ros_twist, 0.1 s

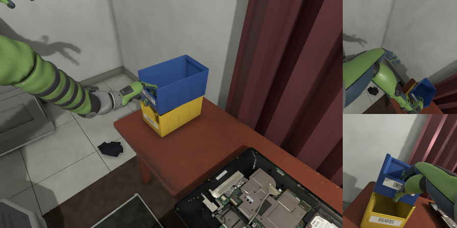R 858 -6 156, 62 7 -78, 78 -14 61, 22, tips 15 22 147, 23 59 144, 6 60 144. L 606 178 523, 69 -43 -58, -48 -87 6, 118, tips 15 27 141, 23 -110 144, 6 -110 144. Camera 533 -563 669, 45 58 -68, 78 -63 -1

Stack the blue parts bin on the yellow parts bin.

right_twist: {linear: {x: -0.011, y: 0.005, z: 0.135}, angular: {x: 0.00, y: 0.00, z: 0.00}}
right_gripper: {position: 0.053}
right_thumb: {thumb_x: 0.000, thumb_y: -0.056, thumb_z: -0.006}
right_index: {index_x: 0.005, index_y: 0.057, index_z: 0.000}
right_middle: {middle_x: 0.000, middle_y: 0.054, middle_z: 0.000}
left_twist: {linear: {x: 0.000, y: 0.000, z: 0.000}, angular: {x: 0.00, y: 0.00, z: 0.00}}
left_gripper: {position: 0.118}
left_thumb: {thumb_x: 0.000, thumb_y: 0.000, thumb_z: 0.000}
left_index: {index_x: 0.000, index_y: 0.000, index_z: 0.000}
left_middle: {middle_x: 0.000, middle_y: 0.000, middle_z: 0.000}
